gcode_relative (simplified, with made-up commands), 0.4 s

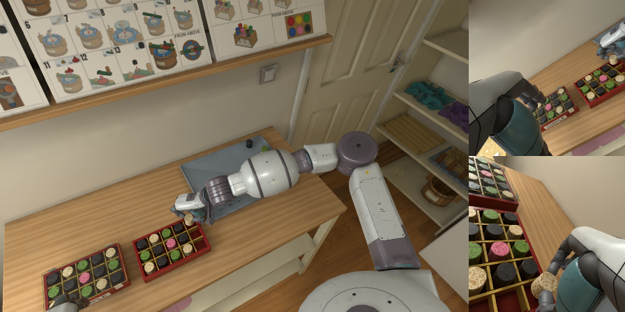R 731 120 69, 4 3 -100, 71 71 5, 16, tips 24 32 133, 26 81 136, 9 56 81. L 425 450 331, 0 -1 -100, -100 -1 0, 119, tips 21 14 152, 30 -130 154, 6 -130 154. Base. Camera 199 222 1024, 58 -32 -75, -47 -88 1

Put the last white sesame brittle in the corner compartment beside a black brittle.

T1 G91 G1 X0.1 Y-0.5 Z-25.6 A0.0 B0.0 C0.0 S0.4
